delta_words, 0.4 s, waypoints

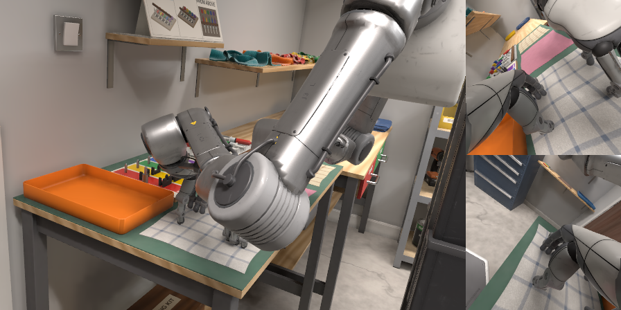R 80 418 780, -1 100 0, -45 -1 -89, 60, tips 12 13 134, 25 89 135, 6 88 135, -11 90 131. L -54 415 848, 0 100 0, -45 0 -89, 59, tips 12 -13 134, 25 -89 135, 6 -89 135, -11 -89 131. Base. Camera 434, 3 29 96, 99 -11 0

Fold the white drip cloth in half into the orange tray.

R down 4 away 1 tipaway 0 close 7t500507500i500496500m500499500r500495500 L down 3 close 4t500496500i500502500m500501500r500505500 B500500500
